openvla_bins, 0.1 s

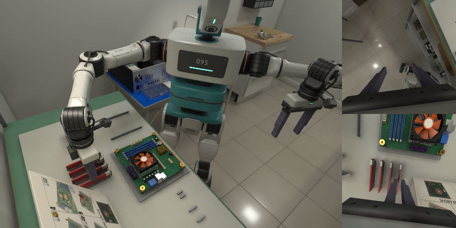R -277 214 709, -7 78 62, 60 53 -61, 15. L 442 68 770, -7 78 62, -97 9 -22, 90. Base. Camera 703, 7 -78 -63

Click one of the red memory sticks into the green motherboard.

128 129 129 128 128 128 30 128 128 128 128 128 128 178 128 128 128
